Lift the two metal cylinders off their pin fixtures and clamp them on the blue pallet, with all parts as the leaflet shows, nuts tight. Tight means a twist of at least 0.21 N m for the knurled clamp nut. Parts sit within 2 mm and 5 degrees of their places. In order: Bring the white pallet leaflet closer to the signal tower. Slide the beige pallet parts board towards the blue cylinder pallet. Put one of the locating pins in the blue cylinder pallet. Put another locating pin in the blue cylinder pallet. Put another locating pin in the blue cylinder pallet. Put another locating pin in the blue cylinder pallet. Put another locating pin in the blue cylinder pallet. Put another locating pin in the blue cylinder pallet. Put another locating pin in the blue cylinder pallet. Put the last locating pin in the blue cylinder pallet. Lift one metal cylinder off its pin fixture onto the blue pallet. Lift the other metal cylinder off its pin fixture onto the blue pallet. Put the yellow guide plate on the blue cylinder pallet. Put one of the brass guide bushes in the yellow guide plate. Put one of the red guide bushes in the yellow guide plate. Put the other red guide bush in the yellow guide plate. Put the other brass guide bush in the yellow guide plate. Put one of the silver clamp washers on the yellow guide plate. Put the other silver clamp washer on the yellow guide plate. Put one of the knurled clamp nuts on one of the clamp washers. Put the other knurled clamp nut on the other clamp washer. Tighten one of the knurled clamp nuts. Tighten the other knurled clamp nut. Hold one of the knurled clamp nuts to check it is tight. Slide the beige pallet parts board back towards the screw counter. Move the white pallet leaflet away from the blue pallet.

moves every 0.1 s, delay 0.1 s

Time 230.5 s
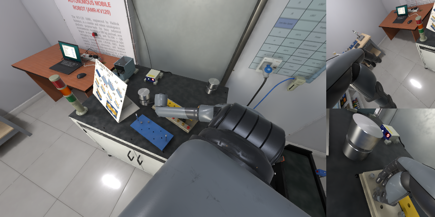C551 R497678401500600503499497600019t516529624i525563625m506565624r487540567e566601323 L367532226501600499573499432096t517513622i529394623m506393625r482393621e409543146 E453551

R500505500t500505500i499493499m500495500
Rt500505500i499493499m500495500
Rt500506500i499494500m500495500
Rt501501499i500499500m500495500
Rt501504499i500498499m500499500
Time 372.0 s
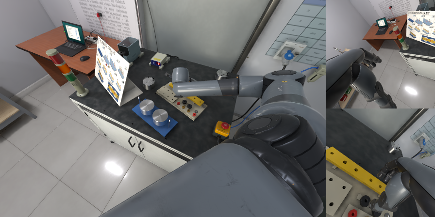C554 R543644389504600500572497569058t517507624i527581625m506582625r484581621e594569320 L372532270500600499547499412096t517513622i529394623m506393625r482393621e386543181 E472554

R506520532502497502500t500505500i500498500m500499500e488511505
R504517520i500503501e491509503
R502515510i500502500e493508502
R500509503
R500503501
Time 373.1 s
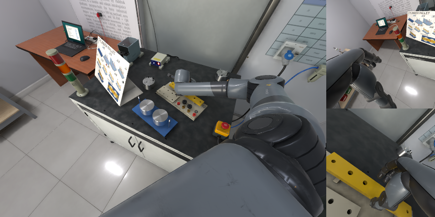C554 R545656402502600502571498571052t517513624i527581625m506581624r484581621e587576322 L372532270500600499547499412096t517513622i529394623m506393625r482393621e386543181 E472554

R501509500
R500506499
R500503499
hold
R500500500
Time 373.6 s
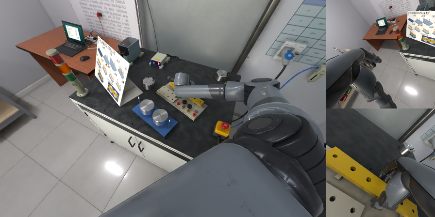C554 R545660402502600501570498571052t517513624i527581625m506581624r484581621e585579322 L372532270500600499547499412096t517513622i529394623m506393625r482393621e386543181 E472554

hold
Rt500502500i500497500m500497500r500497500
Rt500505500i500495500m500495500r500495500
Rr500495500
Rt500504500i500495500m500495500r500495500
Rt500504500i500495500m500495500r500494500
Rt500504500i500499500m500501500r500498500
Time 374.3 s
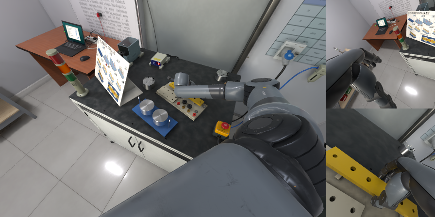C554 R545660402502600502571498571044t517517624i526577625m506577624r485577621e585579322 L372532270500600499547499412096t517513622i529394623m506393625r482393621e386543181 E472554

Rt500505499i500498500m500499500
Rt501516497i499493499m500496499r500497499
Rt502525494i499486497m500492498r500495499
Rt502526493i499485497m500492498
R500500500t503527492i499483496m500490497
Rt503527493
hold
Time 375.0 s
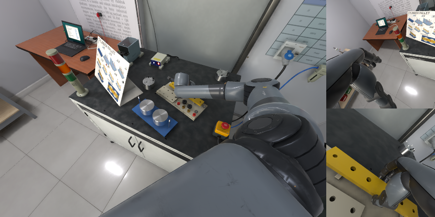C554 R545660402502600502570498571038t517520623i526574625m506575624r485575621e585579322 L372532270500600499547499412096t517513622i529394623m506393625r482393621e386543181 E472554

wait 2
R500493500
R498487499
R491480493
R482476484
R473475476500499500500e502492502
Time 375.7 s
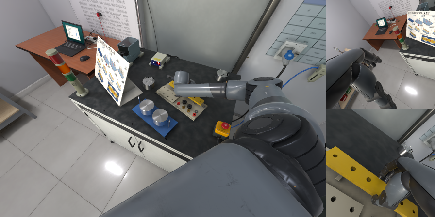C554 R544657401501600501571498571038t517519624i526574625m506574624r485574621e587577322 L372532270500600499547499412096t517513622i529394623m506393625r482393621e386543181 E472554

R465476469e498496503
R461478466500499500500e494500504
R460479466e490504505
R459480466500499501500e487506506
R460480466e484507506
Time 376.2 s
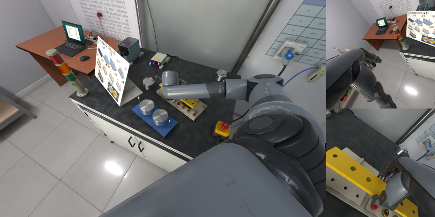C554 R528646387502600502570497572038t517519624i526574625m506574624r485574621e585576323 L372532270500600499547499412096t517513622i529394623m506393625r482393621e386543181 E472554

R459479465499498500500e480509507
R460480465e477510507
R460481464500499500500e473512507
R461482466500499500500e471510507
R465487470e472502510
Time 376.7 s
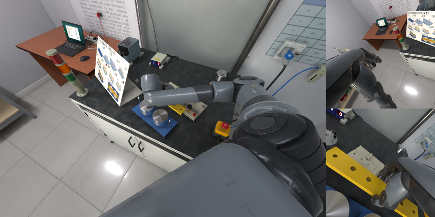C554 R504635367501600502568498573038t517519624i526574625m506574624r485574621e575581327 L372532270500600499547499412096t517513622i529394623m506393625r482393621e386543181 E472554

R472492476e476490513
R483500485e484490510
R491505492e491497504
R497505496
hold
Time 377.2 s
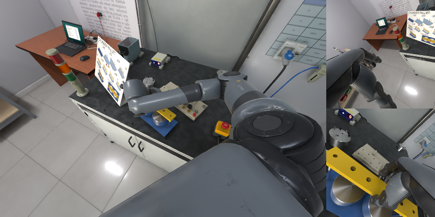C554 R492633356502600502567498574038t517519624i526574625m506574624r485574621e564580331 L372532270500600499547499412096t517513622i529394623m506393625r482393621e386543181 E472554

hold
hold
R500498500500499500500
R499500499
R499503499500499501500
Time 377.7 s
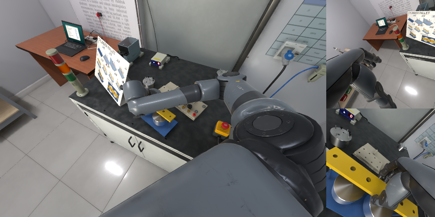C554 R491633356501600502567498574038t517519624i526574625m506574624r485574621e564580331 L372531270500600499547499412096t517513622i529394623m506393625r482393621e386543181 E472554

R499504498499499501500
R499504498
R499504499
R500504499
R500504499
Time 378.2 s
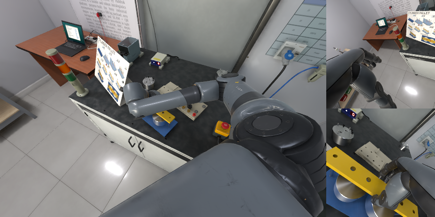C554 R491636355501600501566499575038t517519624i526574625m506574624r485574621e563581331 L372531270500600499547499412096t517513622i529394623m506393625r482393621e386543181 E472554

R500504500
R501504500
R501503500
R500498500
hold
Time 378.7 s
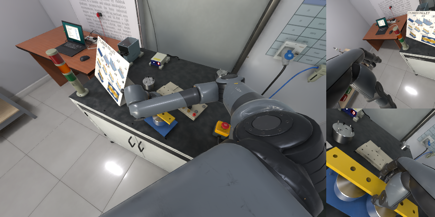C554 R491639355501600501566499575038t517519624i526574625m506574624r485574621e563582330 L372531270500600499547499412096t517513622i529394623m506393625r482393621e386543181 E472554

hold
hold
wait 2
R500496500
R500494500
R500493500
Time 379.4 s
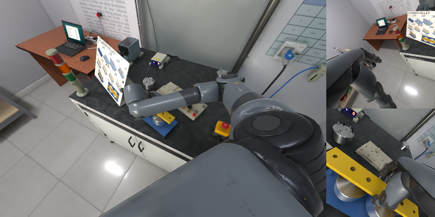C554 R491637355501600501566499575038t517519624i526574625m506574624r485574621e563581330 L372531270500600499547499412096t517513622i529394623m506393625r482393621e386543181 E472554

R500494499
hold
hold
hold
R500500500
R500501500
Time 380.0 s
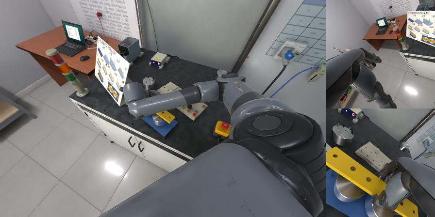C554 R491636355501600501566499575038t517519624i526574625m506574624r485574621e563581331 L372531270500600499547499412096t517513622i529394623m506393625r482393621e386543181 E472554

R500503499
R500504499
R500504500
R501503500
R500499500
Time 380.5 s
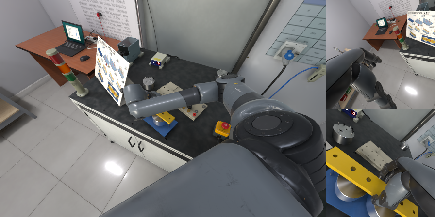C554 R490638355501600501566499575038t517519624i526574625m506574624r485574621e563582330 L372531270500600499547499412096t517513622i529394623m506393625r482393621e386543181 E472554

R500498500
hold
hold
hold
hold
Rt501528492m500491498
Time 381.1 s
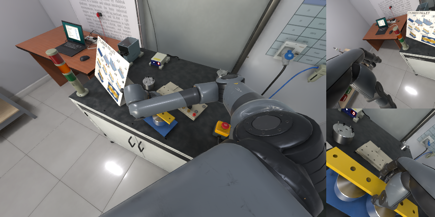C554 R491638355501600501566499575038t517519624i526574625m506574624r485574621e563582330 L372531270500600499547499412096t517513622i529394623m506393625r482393621e386543181 E472554

hold
R500500500
R500500499500501500500
R500500499
R500500500
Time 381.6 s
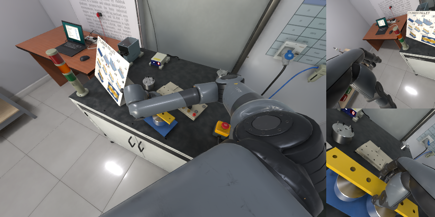C554 R491638355501600501567499574038t516519624i526574625m506574625r485574621e563582330 L372531270500600499547499412096t517513622i529394623m506393625r482393621e386543181 E472554

R500501500
hold
R500500500
R500500500
R500501499
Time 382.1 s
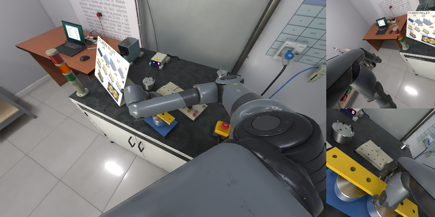C554 R491639355501600501567499574038t516519624i526574625m506574625r485574621e563582330 L372531270500600499547499412096t517513622i529394623m506393625r482393621e386543181 E472554

hold
R500500499t503528493r500495499
R500500499
R501501499
R501500500
